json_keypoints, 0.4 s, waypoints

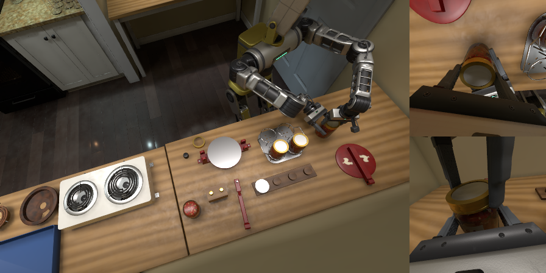R 500 39 68, 98 2 -20, 2 -100 0, 78. L 493 37 119, -11 10 -99, -67 -75 0, 74. Base. Camera 550 -722 1030, -40 20 -89, 59 80 -9
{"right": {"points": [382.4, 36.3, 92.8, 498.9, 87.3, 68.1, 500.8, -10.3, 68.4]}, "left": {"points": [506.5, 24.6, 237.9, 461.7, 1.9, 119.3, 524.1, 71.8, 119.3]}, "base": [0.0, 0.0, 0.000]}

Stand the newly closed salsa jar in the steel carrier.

{"right": {"points": [382.7, 35.1, 93.1, 498.8, 78.9, 68.1, 501.4, -1.2, 68.4]}, "left": {"points": [505.0, 23.8, 237.8, 463.7, 9.0, 119.1, 520.9, 65.0, 119.2]}, "base": [0.0, -0.1, 0.000]}
